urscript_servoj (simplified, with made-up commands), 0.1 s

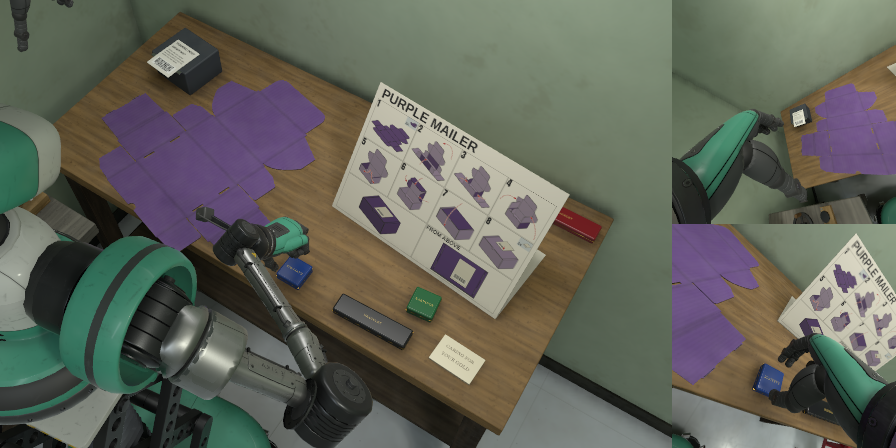R joints 11 56 -45 130 6 -80 74, 374 -214 880, 1 -6 -100, 97 -25 3, 45, tips 15 17 125, 24 77 126, 7 77 125, -9 40 66, -21 39 60. L joints 89 63 -48 122 78 -103 51, 416 225 1276, 0 0 -100, -100 0 0, 96, tips 15 12 123, 21 -106 124, 4 -106 125, -13 -107 122, -28 -104 102. Torso joints 347. Base. Camera -241 -602 2103, 50 22 -84, 41 -91 0
right: servoj([0.1850, 0.9812, -0.7783, 2.2699, 0.0993, -1.4040, 1.2840])
right: rq_move(137)
right: set_thumb([0.015, 0.017, 0.125])
right: set_index([0.024, 0.077, 0.126])
right: set_middle([0.007, 0.077, 0.125])
right: set_ring([-0.009, 0.040, 0.066])
right: set_little([-0.021, 0.039, 0.060])
left: servoj([1.5492, 1.0987, -0.8340, 2.1274, 1.3606, -1.8004, 0.8901])
left: rq_move(0)
left: set_thumb([0.015, 0.012, 0.123])
left: set_index([0.021, -0.106, 0.124])
left: set_middle([0.004, -0.106, 0.125])
left: set_ring([-0.013, -0.107, 0.122])
left: set_little([-0.028, -0.104, 0.102])
set_torso([0.347])
set_base([0.000, 0.000, 0.0000])

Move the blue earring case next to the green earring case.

right: servoj([0.1585, 1.0215, -0.7662, 2.2506, 0.1244, -1.3062, 1.2819])
right: rq_move(126)
right: set_thumb([0.015, 0.016, 0.125])
right: set_index([0.024, 0.078, 0.126])
right: set_middle([0.007, 0.078, 0.125])
right: set_little([-0.021, 0.039, 0.059])
